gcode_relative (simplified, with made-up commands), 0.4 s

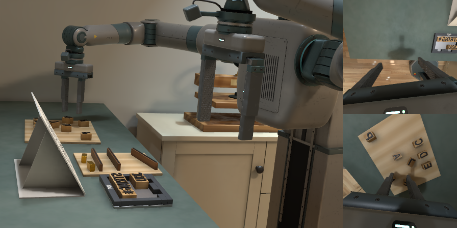R 490 -582 71, 0 1 -100, 67 -74 -1, 46. L 528 421 262, 0 0 -100, 0 -100 0, 128. Base. Camera 1073 1214 467, -47 -86 -20, -88 46 9

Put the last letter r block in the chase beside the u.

T1 G91 G1 X-0.2 Y-26.6 Z-4.1 A0.0 B0.1 C-1.5 S46.2
T2 G91 G1 X0.1 Y-0.4 Z0.1 A0.1 B0.0 C0.0 S128.0
